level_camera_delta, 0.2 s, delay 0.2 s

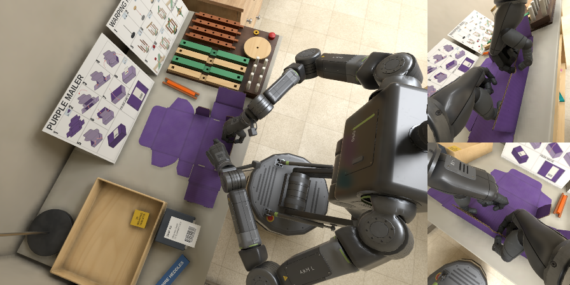R 81 960 316, 11 92 -37, -98 17 14, 0, tips 18 36 105, 20 51 106, 6 45 63, -11 44 56, -22 42 51. L 23 960 267, -8 98 19, 37 21 -90, 27, tips 14 -18 106, 16 -76 108, 6 -43 74, -10 -40 66, -21 -39 60. Base. Camera 999, 0 95 31, 100 0 0

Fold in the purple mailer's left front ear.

R501492501501500499500t502522487i503486491m500499500r500499500l500500500 L471447480504505501502t503502500i500499500m500500500r500500500l500500500 B500500500
